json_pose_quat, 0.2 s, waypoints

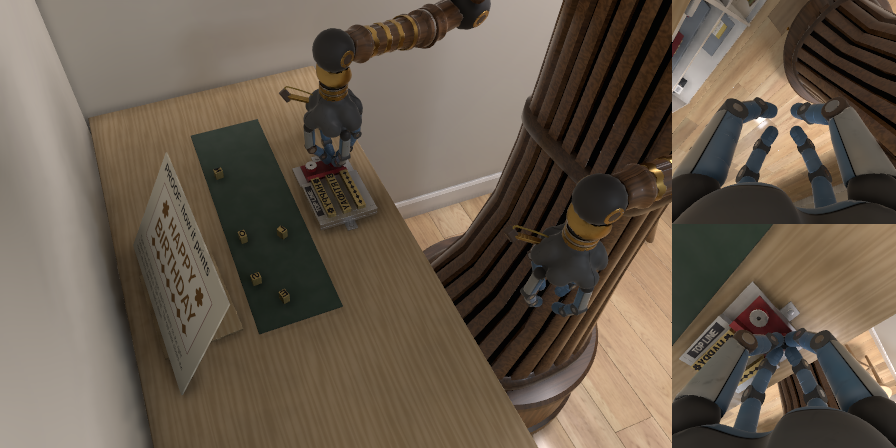R 409 -261 861, 0 -1 -100, -100 -2 0, 11, tips 0 -14 179, 16 0 180, 0 16 179, -15 0 180. L 176 240 835, 0 0 -100, -1 -100 0, 34, tips 0 27 179, 27 0 179, 0 -27 178, -27 0 179. Base. Camera 826 638 1844, -27 -57 -78, -91 42 0
{"right": {"position": [0.409, -0.261, 0.861], "rotation": [0.002, 0.713, -0.702, 0.002], "gripper": 0.011, "thumb": [0.000, -0.014, 0.179], "index": [0.016, 0.000, 0.180], "middle": [0.000, 0.016, 0.179], "ring": [-0.015, 0.000, 0.180]}, "left": {"position": [0.176, 0.240, 0.835], "rotation": [0.001, 1.000, -0.004, 0.001], "gripper": 0.034, "thumb": [0.000, 0.027, 0.179], "index": [0.027, 0.000, 0.179], "middle": [0.000, -0.027, 0.178], "ring": [-0.027, 0.000, 0.179]}, "base": [0.000, 0.000, 0.000]}

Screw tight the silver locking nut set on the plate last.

{"right": {"position": [0.408, -0.261, 0.857], "rotation": [0.001, 0.605, -0.796, -0.001], "gripper": 0.000, "thumb": [0.000, -0.009, 0.179], "index": [0.009, 0.000, 0.179], "middle": [0.000, 0.010, 0.179], "ring": [-0.015, 0.000, 0.179]}, "left": {"middle": [0.000, -0.027, 0.179]}}
